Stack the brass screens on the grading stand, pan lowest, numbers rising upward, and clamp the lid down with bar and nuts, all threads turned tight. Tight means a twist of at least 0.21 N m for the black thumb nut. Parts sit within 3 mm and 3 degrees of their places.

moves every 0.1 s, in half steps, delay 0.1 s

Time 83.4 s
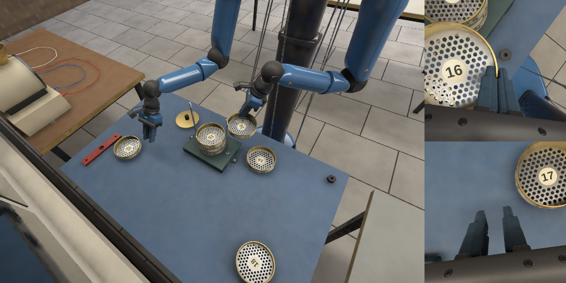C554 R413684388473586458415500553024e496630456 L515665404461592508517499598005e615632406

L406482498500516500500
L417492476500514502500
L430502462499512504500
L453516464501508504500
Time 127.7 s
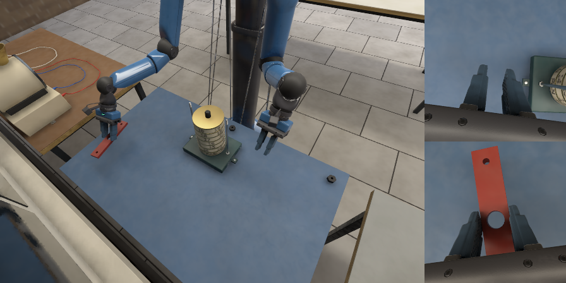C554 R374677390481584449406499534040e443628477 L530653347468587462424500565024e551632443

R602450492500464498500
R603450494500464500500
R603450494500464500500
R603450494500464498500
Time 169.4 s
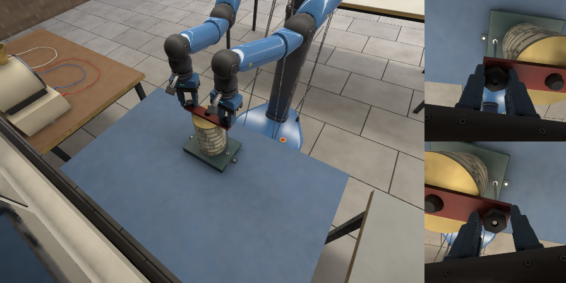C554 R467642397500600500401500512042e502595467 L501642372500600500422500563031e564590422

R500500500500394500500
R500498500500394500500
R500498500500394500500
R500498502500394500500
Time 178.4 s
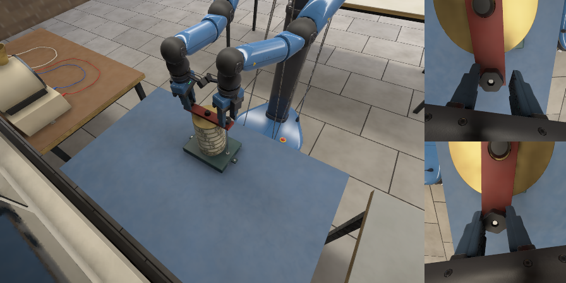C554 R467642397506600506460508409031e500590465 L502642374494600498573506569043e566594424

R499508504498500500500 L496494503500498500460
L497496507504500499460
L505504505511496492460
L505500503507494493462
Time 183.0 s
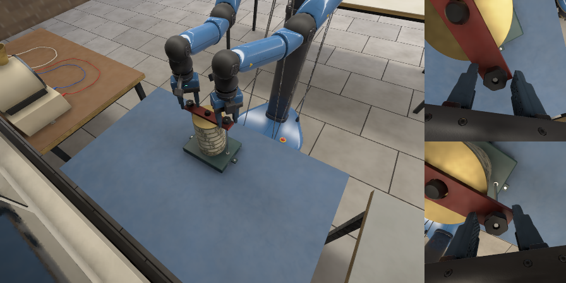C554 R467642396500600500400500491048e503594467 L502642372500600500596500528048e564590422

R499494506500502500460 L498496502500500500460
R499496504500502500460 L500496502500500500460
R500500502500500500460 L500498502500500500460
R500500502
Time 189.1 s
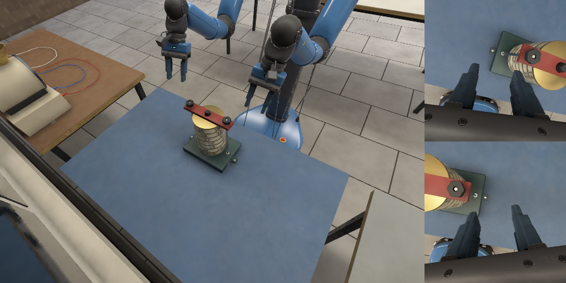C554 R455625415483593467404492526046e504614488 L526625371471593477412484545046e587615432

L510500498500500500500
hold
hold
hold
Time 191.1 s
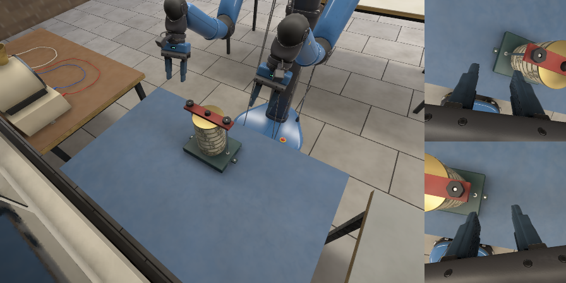C554 R455625414483593467404492525046e504614488 L528625371471593477412484545046e589617433

done
